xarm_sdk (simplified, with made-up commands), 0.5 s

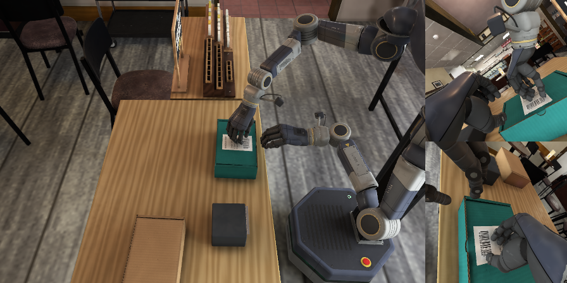R 559 -29 888, -4 0 -100, 58 82 -2, 23, tips 15 27 125, 21 66 125, 4 65 125, -12 67 122, -28 69 109. L 477 41 949, 70 -1 -72, -72 0 -70, 30, tips 15 -25 124, 21 -69 125, 4 -70 125, -12 -69 122, -27 -71 109. Base. Camera 640 806 1843, 3 -65 -76, -100 -5 0
right.set_servo_cartesian([559.3, -29.4, 888.4, -178.6, -1.9, 144.7])
right.set_gripper_position(205)
right.move_thumb(15.0, 27.2, 124.6)
right.move_index(21.2, 65.6, 125.4)
right.move_middle(3.6, 65.2, 124.6)
right.move_ring(-12.3, 66.6, 121.7)
right.move_little(-27.8, 69.1, 109.3)
left.set_servo_cartesian([477.1, 40.5, 949.0, -136.0, -0.3, -90.2])
left.set_gripper_position(264)
left.move_thumb(15.1, -24.6, 124.3)
left.move_index(20.6, -69.3, 125.2)
left.move_middle(3.9, -69.7, 124.9)
left.move_ring(-12.1, -69.4, 121.8)
left.move_little(-27.3, -71.4, 109.2)
base.move(0.0, 0.0, 0.0)

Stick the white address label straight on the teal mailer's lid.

right.set_servo_cartesian([557.5, -64.6, 943.1, -178.0, -2.0, 140.9])
right.set_gripper_position(444)
right.move_thumb(15.0, 15.2, 124.6)
right.move_index(21.2, 79.2, 125.6)
right.move_middle(3.8, 79.2, 126.2)
right.move_ring(-12.4, 79.6, 121.8)
right.move_little(-27.9, 82.3, 109.6)
left.set_servo_cartesian([489.3, 80.3, 969.8, -143.2, -0.1, -90.2])
left.set_gripper_position(441)
left.move_thumb(15.1, -14.6, 124.3)
left.move_index(20.6, -79.3, 125.2)
left.move_middle(3.9, -79.7, 124.9)
left.move_ring(-12.1, -79.4, 121.7)
left.move_little(-27.4, -81.8, 109.4)
base.move(-0.1, 0.1, 0.0)
